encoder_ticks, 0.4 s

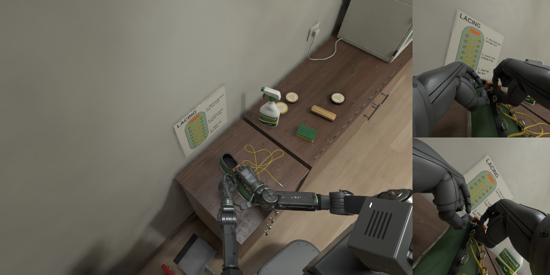R joints 20 6 -51 90 -56 -56 70, 576 7 111, 71 -9 -70, 71 5 71, 0, tips 14 32 90, 17 43 92, 6 37 57, -8 35 51, -18 34 46. L joints 20 27 -45 83 28 10 62, 572 41 108, 35 -88 -32, -87 -18 -45, 5, tips 15 -27 91, 15 -52 91, 5 -37 62, -8 -33 55, -18 -33 50. Torso joints 779. Base. Camera 193 322 1295, 46 -22 -86, -59 -80 -10
2273,2113,1464,3070,1406,1412,2839,0,14,32,90,17,43,92,6,37,57,-8,35,51,-18,34,46,2276,2359,1538,2998,2363,2159,2755,5,15,-27,91,15,-52,91,5,-37,62,-8,-33,55,-18,-33,50,779,0,0,2048

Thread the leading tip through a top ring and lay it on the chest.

2274,2130,1457,3068,1398,1450,2861,0,15,35,89,17,40,90,5,37,57,-8,35,51,-18,34,46,2267,2348,1549,2995,2358,2166,2744,5,15,-27,91,15,-52,91,5,-37,62,-8,-33,55,-18,-33,49,779,0,0,2048
